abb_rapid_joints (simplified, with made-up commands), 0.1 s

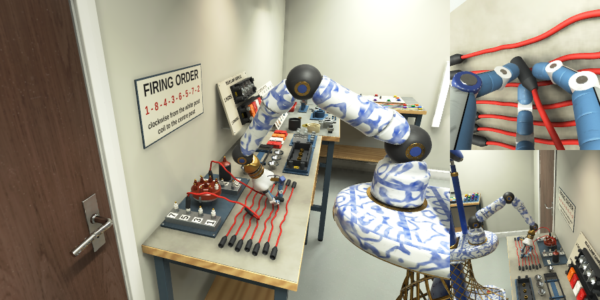R joints -11 54 -16 98 -12 56 -33, 433 -99 25, -43 -37 -82, 62 54 -57, 17, tips 0 -16 147, 15 9 147, -14 8 147. Torso joints 579. Base. Camera 271 894 623, 32 -87 -37, -94 -34 -3
MoveAbsJ [-11.4,53.8,-16.1,98.1,-11.7,56.3,-33.3], v10, fine, tool0;
g_MoveTo 16.9;
Set_thumb [0.0,-15.9,147.2];
Set_index [15.3,8.9,146.7];
Set_middle [-13.6,8.1,146.8];
Set_torso [578.8];
Set_base [0.0,0.0,0.0];

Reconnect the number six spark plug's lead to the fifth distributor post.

MoveAbsJ [-11.4,53.8,-16.1,98.1,-11.7,56.2,-33.3], v10, fine, tool0;
g_MoveTo 0.0;
Set_thumb [0.0,-2.9,140.2];
Set_index [0.3,-0.1,137.7];
Set_middle [0.4,-0.9,137.8];
Set_base [0.0,-0.1,0.0];
